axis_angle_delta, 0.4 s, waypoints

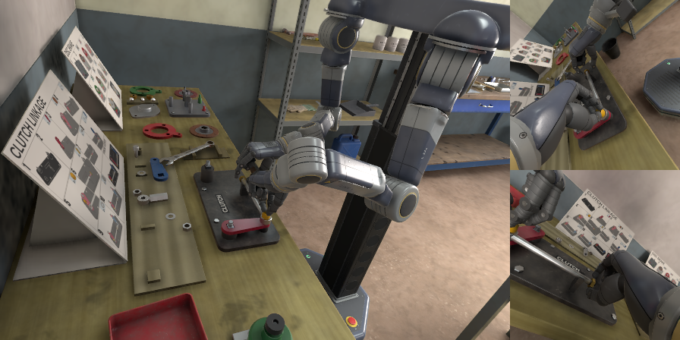R 431 5 45, 52 0 -85, 85 -2 52, 13, tips 14 27 124, 15 67 126, 6 44 74, -10 40 66, -22 39 60. L 434 184 71, 1 -2 -100, 2 100 -2, 0, tips 15 -41 123, 24 -55 126, 6 -53 122, -10 -41 60, -22 -41 54. Base. Camera 743 694 527, -38 -77 -51, -92 36 15

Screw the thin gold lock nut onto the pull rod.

right position: 0.1 0.0 -0.1; rotation: -0.21 -0.98 -0.03 1.7; gripper: 0.5; thumb: 0.0 0.6 0.0; index: 0.0 -0.7 0.0; middle: 0.0 0.0 0.0; ring: 0.0 0.0 0.0; little: 0.0 0.0 0.0
left position: 0.1 0.0 -0.8; rotation: -0.27 0.95 0.15 0.5; gripper: 0.0; thumb: 0.1 -0.3 0.0; index: -0.1 0.5 -0.2; middle: 0.0 -0.2 0.2; ring: 0.0 0.0 0.0; little: 0.0 0.0 -0.1
base: 0.0 0.0 0.0
